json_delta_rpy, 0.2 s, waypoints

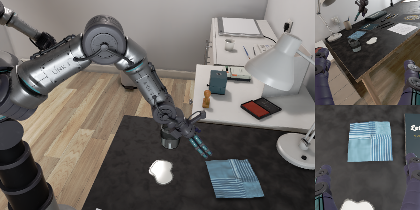R 367 -471 920, 50 -45 -74, -67 -74 0, 83, tips 0 -50 96, 8 49 97, -8 49 97. L 331 131 996, -4 -98 -17, -93 9 -35, 83, tips 0 50 96, 8 -49 97, -8 -49 97. Camera -118 -731 1425, 61 54 -58, 67 -75 0

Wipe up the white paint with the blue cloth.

{"right": {"position": {"x": -0.4, "y": 0.7, "z": -20.3}}, "left": {"position": {"x": 0.3, "y": 0.0, "z": -19.3}}}
